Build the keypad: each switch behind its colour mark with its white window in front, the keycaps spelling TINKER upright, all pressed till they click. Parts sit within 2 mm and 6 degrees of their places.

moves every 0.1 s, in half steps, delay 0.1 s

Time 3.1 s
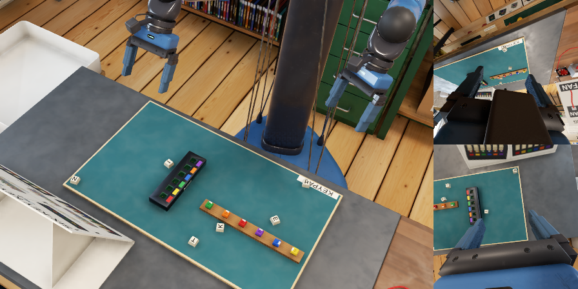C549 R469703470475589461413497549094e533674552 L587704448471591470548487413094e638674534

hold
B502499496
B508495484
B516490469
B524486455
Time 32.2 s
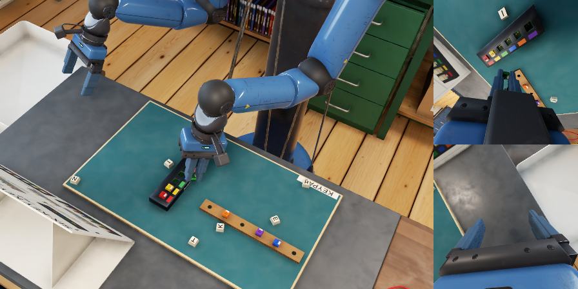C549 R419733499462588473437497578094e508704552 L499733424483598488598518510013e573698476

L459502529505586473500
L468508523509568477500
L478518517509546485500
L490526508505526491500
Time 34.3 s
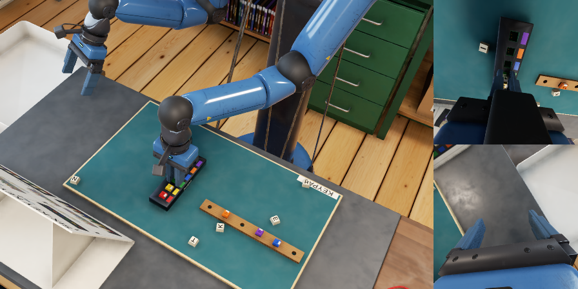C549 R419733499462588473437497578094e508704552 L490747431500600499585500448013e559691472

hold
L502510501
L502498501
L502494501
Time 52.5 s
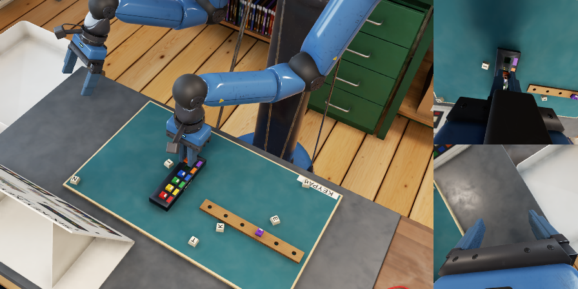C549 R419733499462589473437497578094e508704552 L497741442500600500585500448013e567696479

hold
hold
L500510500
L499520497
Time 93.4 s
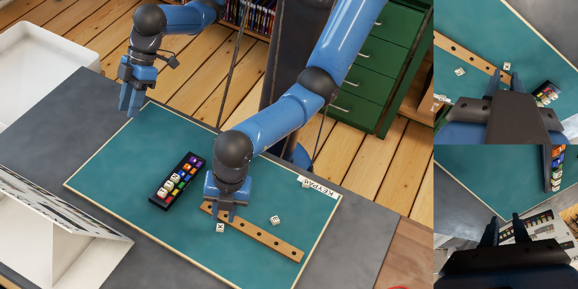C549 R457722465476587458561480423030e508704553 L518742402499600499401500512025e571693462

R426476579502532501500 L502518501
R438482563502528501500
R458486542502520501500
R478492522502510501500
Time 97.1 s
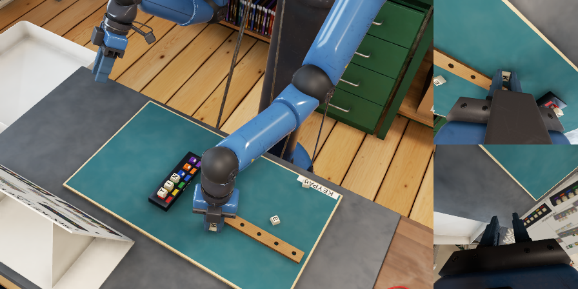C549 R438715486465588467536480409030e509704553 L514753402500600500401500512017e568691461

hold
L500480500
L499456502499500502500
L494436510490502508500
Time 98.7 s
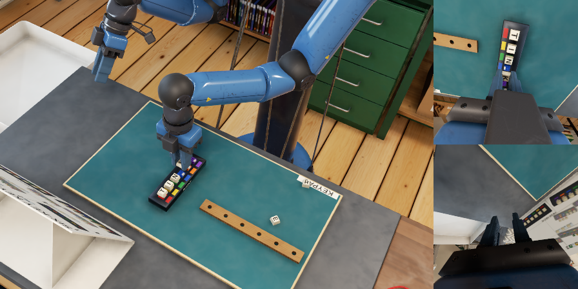C549 R439715486465588467537480409030e509704553 L494738436506600496415507553017e560692475

L500518500
L500510500
hold
hold
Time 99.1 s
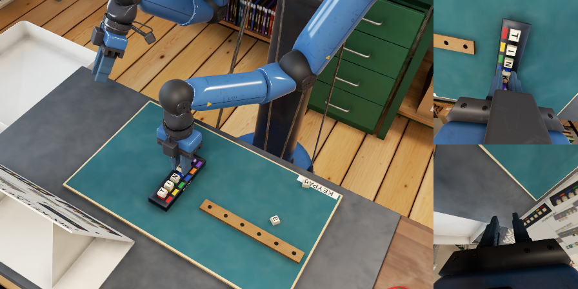C549 R438715486465588467536480409030e509704553 L494742436505600496415507553017e561693475

L500498500
hold
hold
L500508500
L500516500502500501500
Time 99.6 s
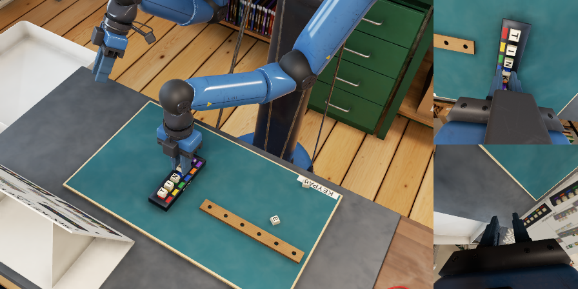C549 R438715486465588467536480409030e509704553 L494742436505600496415507553017e561693475

L500516500
L500510500
L500510500
L500514500
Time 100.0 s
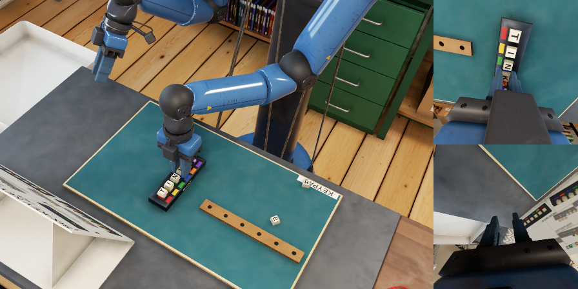C549 R438715486465588467536480409030e509704553 L493745436505600497415506553017e561693475

L500516500
hold
L500506500
L500498500
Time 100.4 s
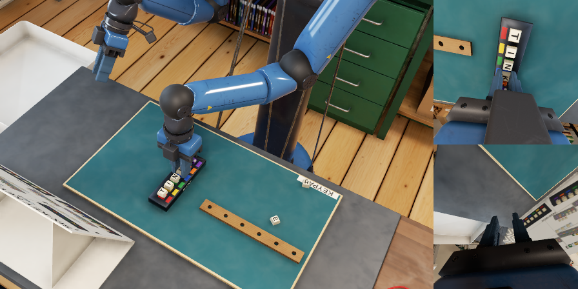C549 R439715486465588467537480409030e509704553 L493745436505600496415506553017e561693475

L500494500
L500492500
hold
L500492500
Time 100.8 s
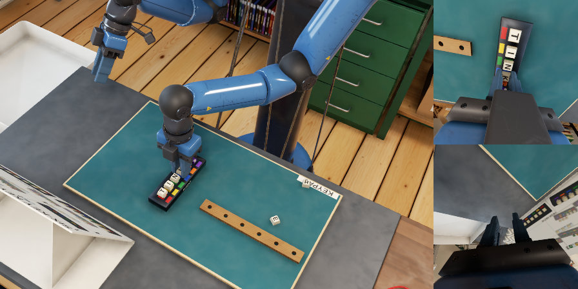C549 R438715485465588467536480409030e509704553 L493745436505600497415506553017e561693475

hold
hold
hold
L500500500
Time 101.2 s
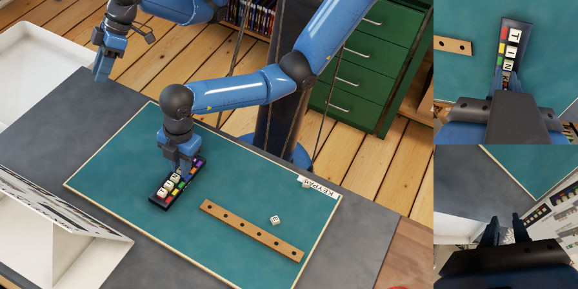C549 R438715485465588467536480409030e509704553 L493744436505600497415506553017e561693475

L500504500499500502513
hold
hold
hold
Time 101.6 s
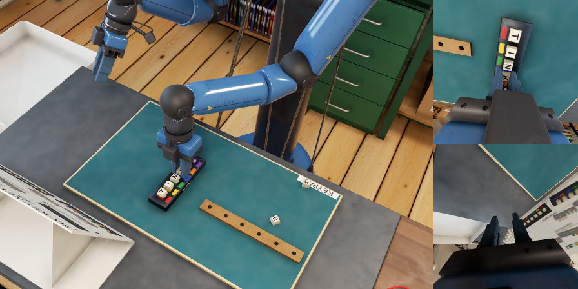C549 R439715486465588467537480409030e509704553 L493745436504600497415505553017e561693475

hold
hold
hold
hold
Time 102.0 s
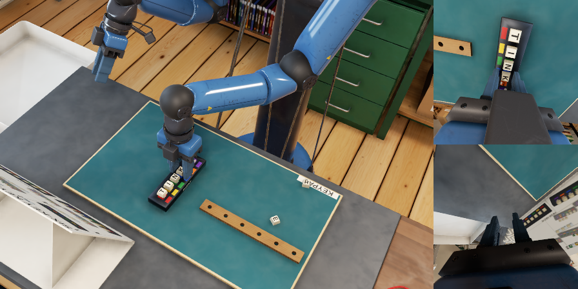C549 R438715486465588467536480409030e509704553 L493745436504600497415505553030e561693475

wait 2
L500488500
L500474500499502502500
L504460498492506514500
L513456494486514527500
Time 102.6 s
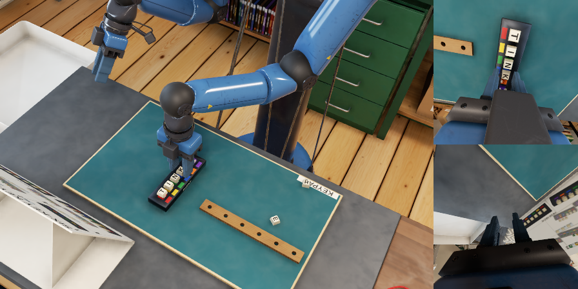C549 R438715486465588467536480409030e509704553 L493742436504600496416505553030e561693475

L531462488475530538500
R502498501 L546470481464548541500
L559482475455560531500
L565492469453566516500
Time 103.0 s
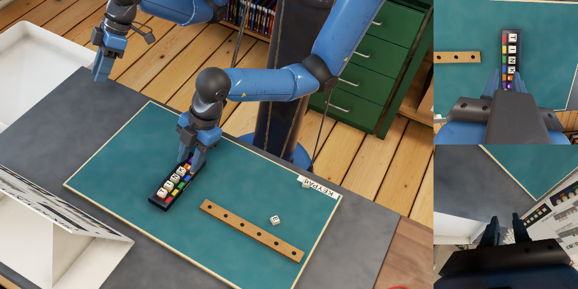C549 R438715486465588467537480409030e509704553 L499734433475595481430496571030e579701484

L568500469455568496500
L566502468461566479500
L566500468464562471500
L569500467466562468500
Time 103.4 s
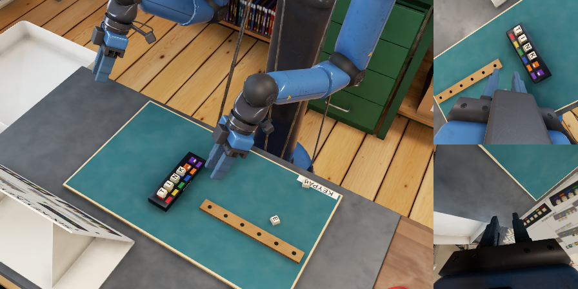C549 R439715486465588467537480409030e509704553 L514733426462587469474522594030e596704493

L571502468467562466500
L571500468470562465500
L568500469476562462500
L566500468484562457500
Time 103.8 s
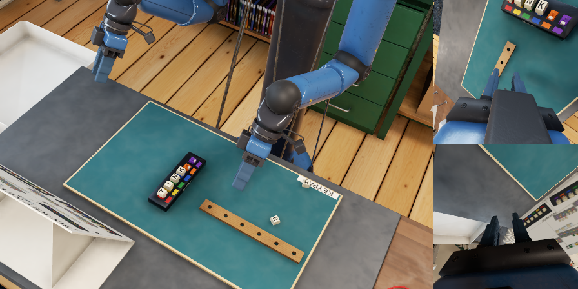C549 R438715486465588467537480409030e509704553 L529733419467587464526545585030e600704497

L566502468501564452500
L566506468520564447500
L557518471532556454500
L545530476536546463500
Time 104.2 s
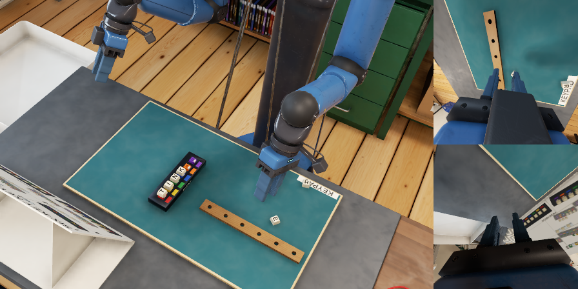C549 R438715486465588467537480409030e509704553 L544734412484596477576527559030e595703489

L530542485528530477500
L515546495516516489500
L506538501506506494500
L502526501
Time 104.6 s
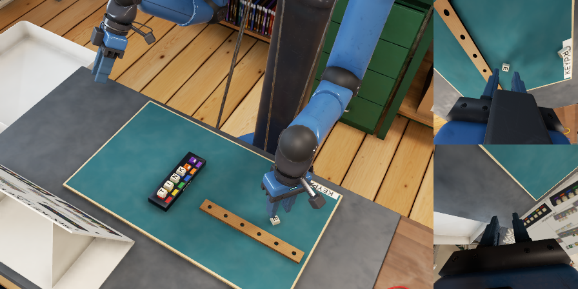C549 R438715485465588467537480409030e509704553 L551743408499600499591501541030e589701477

L500514500
L500506500500500500500
hold
hold
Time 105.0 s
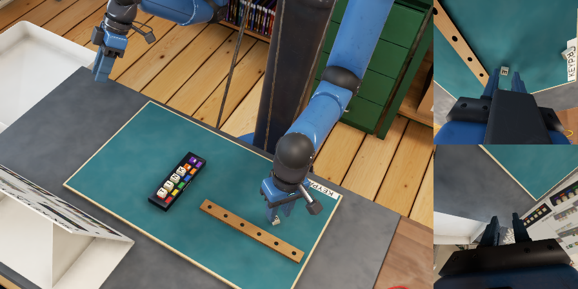C549 R438715486465588467536480409030e509704553 L551746408500600500591500540030e589701477

L498514499
L497528498
L498528499
L498520499
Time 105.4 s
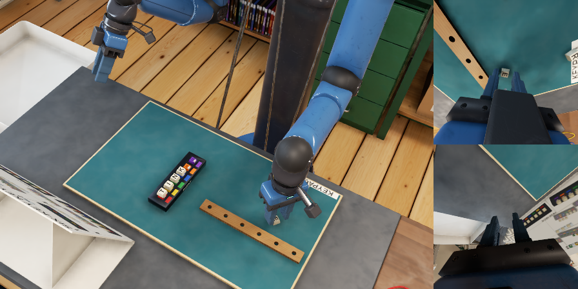C549 R438715486465588467536480409030e509704553 L551750408500600500591500540030e589701477

L500510500
hold
hold
L500500500500500500470
L500500500
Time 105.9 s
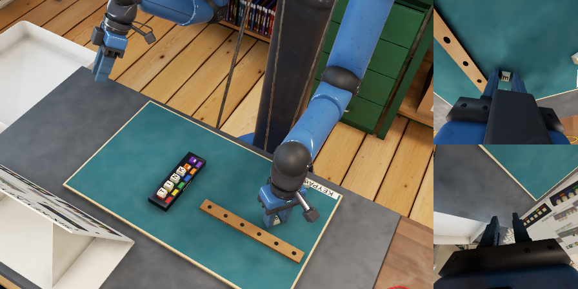C549 R438715486465588467537480409030e509704553 L551752407500600500591500540030e589701477

hold
hold
hold
hold
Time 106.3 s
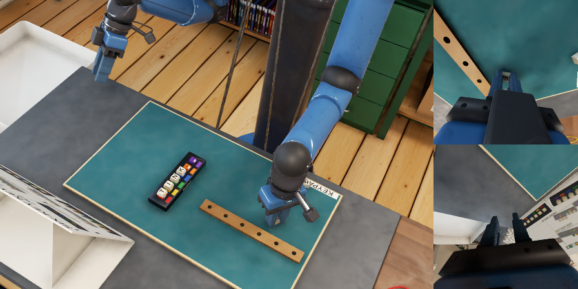C549 R438715486465588467536480409030e509704553 L551753407500600500591500540017e589701477

hold
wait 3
L500480500
L499456502497500501500
L495436504486494508500
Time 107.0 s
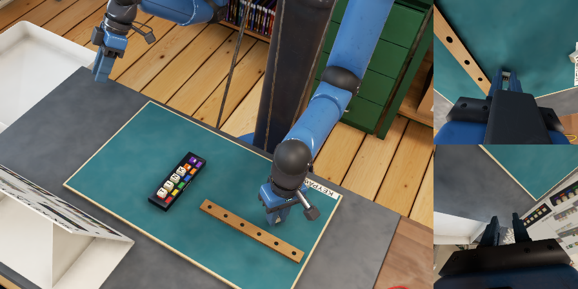C549 R438715486465588467536480409030e509704553 L551749407500600499591500540017e589701477

L489426507476486516500
L474434517467472527500
L458450526463456538500
L446472535474442547500
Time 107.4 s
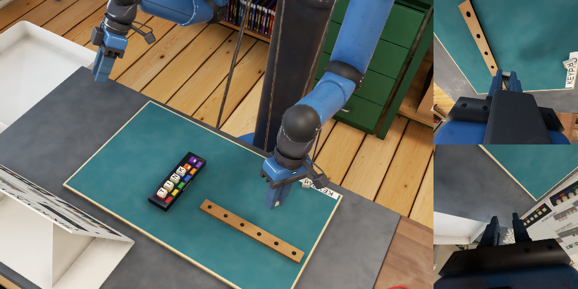C549 R438715486465588467536480409030e509704553 L546735410486597478582523552017e593703485

L436490541489434554500
L431500540506432548500
L431502540522434541500
L431500540530436539500
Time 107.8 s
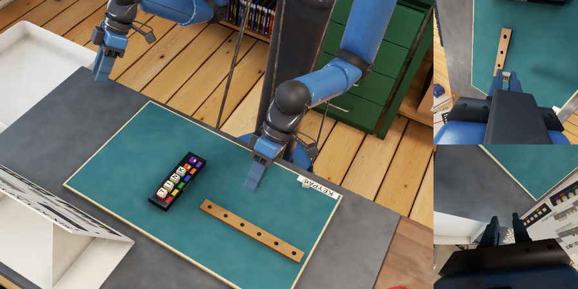C549 R439715486465588467536480409030e509704553 L533733419469588463535547581017e601704498

L430500542534436537500
L432500543535434535500
L432500543537434532500
L433500541542432519500
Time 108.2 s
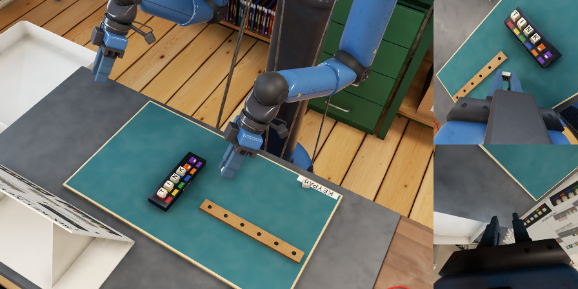C549 R438715486465588467536480409030e509704553 L518733428463587468479526594017e600704496

L433500541548430501500
L434502540551428482500
L439504536547430468500
L453510528536444463500
